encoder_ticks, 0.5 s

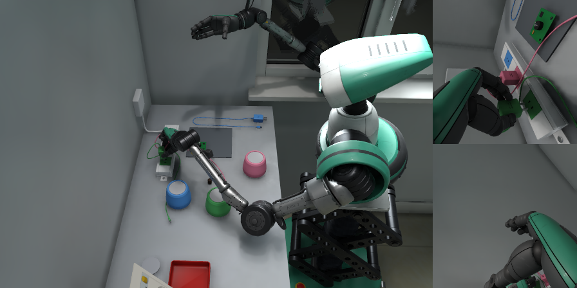R joints 61 65 -17 108 -81 43 -103, 552 -211 1289, 21 98 -4, 98 -21 0, 96, tips 15 -12 123, 21 106 124, 4 106 125, -13 107 122, -28 104 102. L joints 62 18 -39 82 50 -63 -57, 674 35 932, 60 8 -80, -15 99 -2, 22, tips 14 -26 124, 23 -61 125, 6 -66 126, -10 -43 56, -22 -41 51. Torso joints 216. Base. Camera 275 967 1962, 15 -69 -71, -98 -20 -1
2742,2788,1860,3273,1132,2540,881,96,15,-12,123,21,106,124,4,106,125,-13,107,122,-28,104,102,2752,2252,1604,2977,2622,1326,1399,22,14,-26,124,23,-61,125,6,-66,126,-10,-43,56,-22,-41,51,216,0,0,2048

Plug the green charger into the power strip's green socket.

2741,2787,1860,3273,1132,2541,880,96,15,-12,123,21,106,124,4,106,125,-13,107,122,-28,104,102,2771,2236,1611,2929,2662,1298,1386,7,15,-51,116,22,-52,122,5,-48,117,-11,-43,55,-21,-41,52,216,0,0,2048
